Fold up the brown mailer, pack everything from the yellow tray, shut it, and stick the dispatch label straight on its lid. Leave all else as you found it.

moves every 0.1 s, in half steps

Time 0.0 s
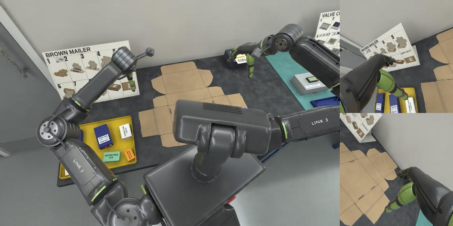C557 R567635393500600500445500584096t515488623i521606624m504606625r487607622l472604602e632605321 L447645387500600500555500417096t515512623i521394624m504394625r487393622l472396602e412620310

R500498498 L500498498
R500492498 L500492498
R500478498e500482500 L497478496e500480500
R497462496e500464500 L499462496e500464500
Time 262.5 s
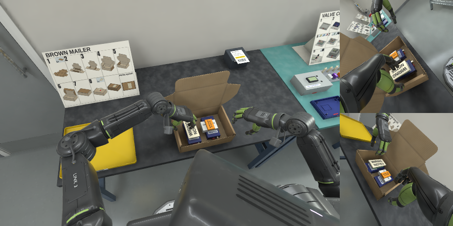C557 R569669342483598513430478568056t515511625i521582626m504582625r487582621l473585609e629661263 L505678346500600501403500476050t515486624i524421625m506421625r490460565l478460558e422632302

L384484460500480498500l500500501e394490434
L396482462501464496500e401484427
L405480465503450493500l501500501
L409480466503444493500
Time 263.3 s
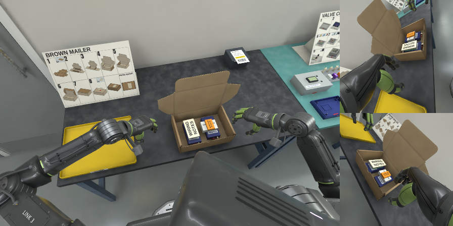C557 R568669342483598513430478568056t515511625i521582626m504582625r487582621l473585609e629661263 L470671334506600507434509426050t515486624i524421625m506421625r490460566l479460559e388628270

hold
hold
L500498498 B500499500
B500493500
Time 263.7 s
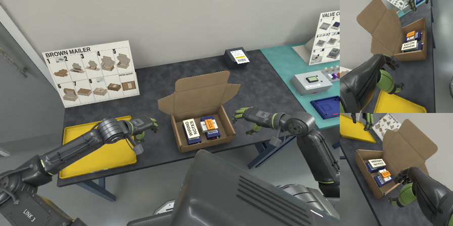C557 R569669342483598513430479568056t515511625i521582626m504582625r487582621l473585609e629661263 L471671334506600506434509426050t515486624i524421625m506421625r490460566l479460559e389628270

B499482501
B498469502
L512498500500500502500 B498457502
B498449502
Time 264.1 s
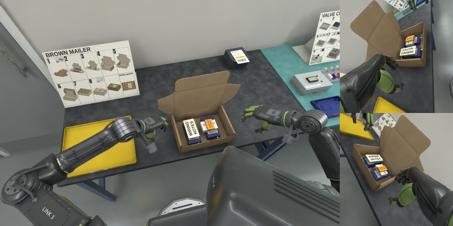C557 R582668345483598513430479568056t515511625i521582626m504582625r487582621l473585609e641661265 L484671336506600506434509425050t515486624i524421625m506421625r490460566l479460559e400628272

B498445502
B498446502
B498450502
L493498497 B498458502
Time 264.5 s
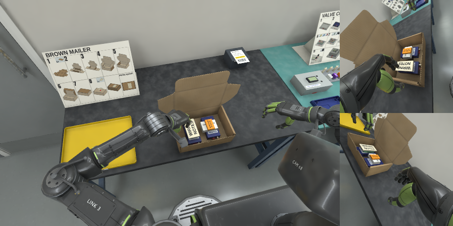C557 R605669349482598513429478567056t515511625i521582626m504582625r487582621l473585609e663661270 L507671341505600506434508425050t515486624i524421625m506421625r490460566l479460559e423628275

B499468502
B499480501
hold
hold
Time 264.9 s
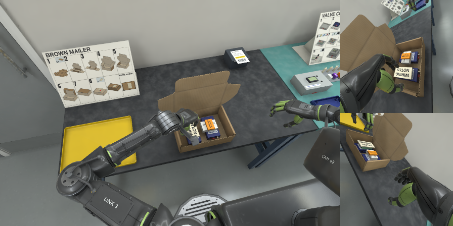C557 R611669351482598513429478567056t515511625i521582626m504582625r487582621l473585609e673660273 L513671342505600506435508425050t515486624i524421625m506421625r490460566l479460559e432628276

hold
hold
hold
hold
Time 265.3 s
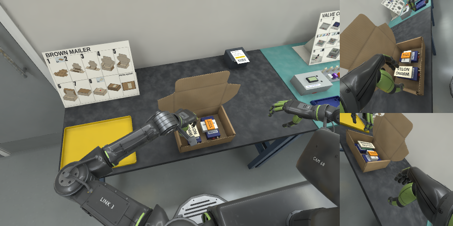C557 R611669351483598513429479567056t515511625i521582626m504582625r487582621l473585609e672661272 L512671342506600506435508425050t515486624i524421625m506421625r490460566l479460559e432628277

hold
hold
hold
hold
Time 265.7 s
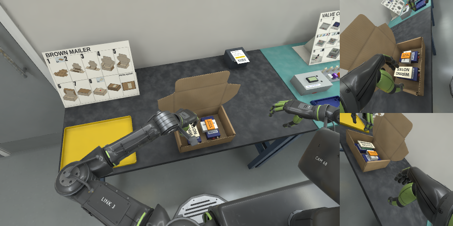C557 R611669351482598513429479567056t515511625i521582626m504582625r487582621l473585609e672661272 L513671342506600506435508425050t515486624i524421625m506421625r490460566l479460559e432628277

Lt500504501i498495501m500507497
Lt500512501i496485501m499524484
Lt500521500i494480500m499533465
Lt501521498i494481498m500524459
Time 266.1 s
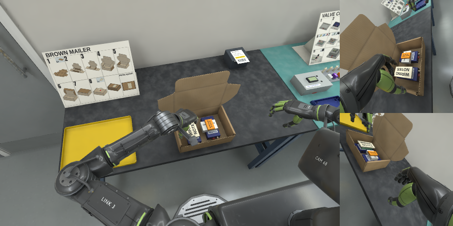C557 R611669351482598513429479567056t515511625i521582626m504582625r487582621l473585609e672661272 L513671342506600506435508425061t515503625i519402626m505452598r490460566l479460559e432628277

Li495489497m501510469
Lt500506498m501503488
L500498498i499498499m501500494
hold
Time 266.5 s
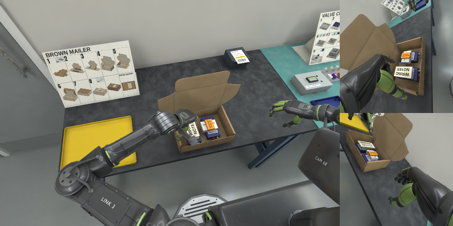C557 R611669351482598513429479567056t515511625i521582626m504582625r487582621l473585609e672661272 L513671342506600506435508425072t515512623i515395624m506457575r490460566l479460559e432628277

hold
hold
Rt499498500i499503500m500497499
Rt500492501i498510501m500483491r501489497l500496501
Rt500484500i496517500m501468475r501469483l502478497
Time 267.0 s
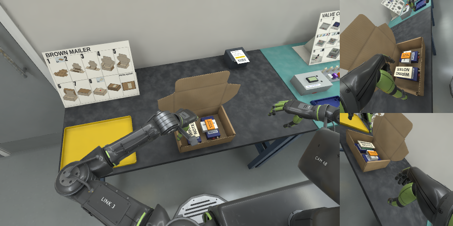C557 R611669351482598513429479567058t515508625i520587626m504576623r487579621l473584609e672661272 L513671342506600506435508425072t515512623i515395623m507456574r490460566l479460559e432628277

Rt500481498i495518498m502468460r502460459l507456477
Rt500485497i496512497m502481461r502473453l506462459
Rt500491498m501494477r502490469l503481459
Rr501499489l500497477
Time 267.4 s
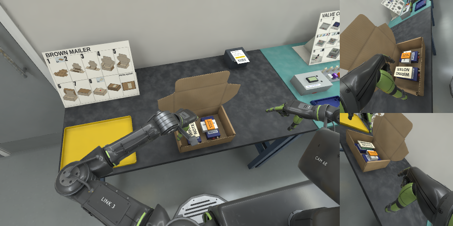C557 R611669351482598513429479567071t515488623i515605624m506544576r490539570l479538566e672661272 L513671342506600506435508425072t515512623i515395623m507456574r490460566l479460559e432628277

Rt500499500m500500497r500500498
Rr500501496l501501496
Rl500501497
Rr500500498
Rr500500499l500500499
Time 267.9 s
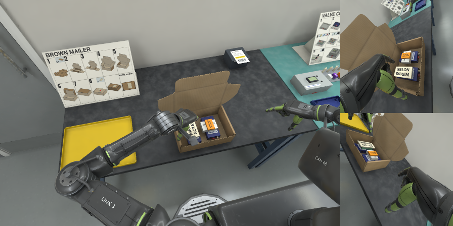C557 R611669351482598513429479567072t515488623i515605623m506544574r490540566l479539560e672661272 L513671342506600506435508425072t515512623i515395623m507456574r490460566l479460559e432628277

hold
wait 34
R484482537478506528500t500518502i500482502 L455488499494488479500t500483502i500518502
R468468576457510558500 L409478501489474457500t500482502
R461460594449512569500t500515501i500485501 L385474503487466445500t500485501i500515501
